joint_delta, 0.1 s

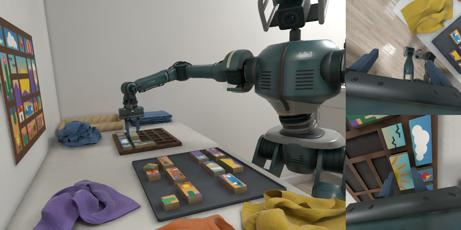R joints 66 97 -78 85 -86 78 -73, 321 -620 48, 0 0 -100, 87 -49 0, 36. L joints 135 58 -110 106 -62 102 -133, 394 282 295, 0 0 -100, 0 -100 0, 110. Torso joints 331. Base. Camera 1042 314 338, -72 -67 -18, -67 74 -6

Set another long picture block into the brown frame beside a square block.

R498499498500500495501495 B500500500
